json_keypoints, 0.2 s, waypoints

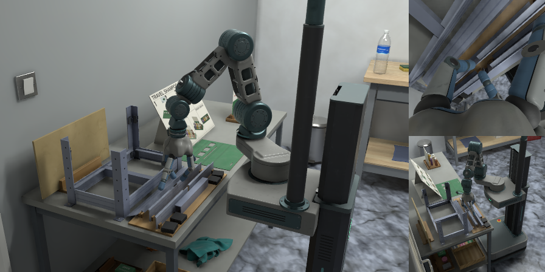R 380 80 85, 0 0 -100, -100 -1 0, 16, tips 0 -18 158, 124 0 138, 0 17 157, -124 0 138. Base. Camera -262 1275 791, 38 -84 -38, -91 -42 1
{"arm": {"points": [379.7, 80.7, 205.4, 398.0, 80.5, 85.5, 361.9, 80.3, 85.4], "thumb": [0.0, -17.7, 157.7], "index": [124.4, 0.0, 137.6], "middle": [0.0, 17.4, 157.3], "ring": [-124.0, 0.0, 138.1]}, "base": [0.0, 0.0, 0.000]}

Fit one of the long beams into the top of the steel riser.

{"arm": {"points": [380.3, 80.7, 185.0, 398.7, 80.8, 65.0, 362.7, 80.6, 64.9], "thumb": [0.0, -18.2, 157.6], "index": [123.6, 0.0, 138.0], "middle": [0.0, 17.8, 157.4], "ring": [-124.5, 0.0, 138.1]}}
